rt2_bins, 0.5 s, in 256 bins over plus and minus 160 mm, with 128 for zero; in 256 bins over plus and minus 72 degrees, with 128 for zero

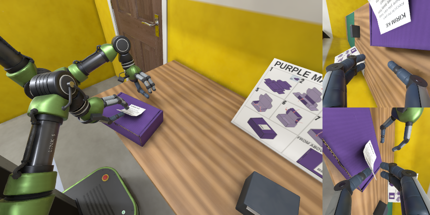R 367 -45 966, 82 4 -57, 57 2 82, 19, tips 0 -19 146, 12 17 147, -12 16 147. L 527 9 930, 10 -84 -53, -7 52 -85, 50, tips 0 35 145, 12 -32 146, -12 -33 147. Base. Camera 247 -448 1371, 42 56 -71, 78 -63 -3

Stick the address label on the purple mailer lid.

0 128 128 128 128 128 128 219 128 129 128 128 128 128 128 128 128 128 128 128 128 128 128 154 128 128 128 128 128 128 128 128 128 128 128 128
